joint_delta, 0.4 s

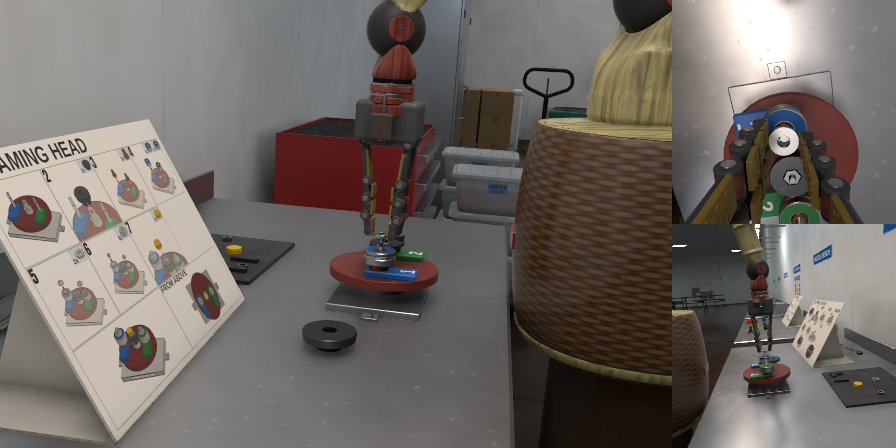R joints -17 9 44 113 0 14 -65, 396 115 131, 0 0 -100, 99 -13 0, 25. Torso joints 407. Camera 264 1150 373, 19 -95 -23, -98 -20 5

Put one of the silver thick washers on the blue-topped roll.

R501521513487499478501491
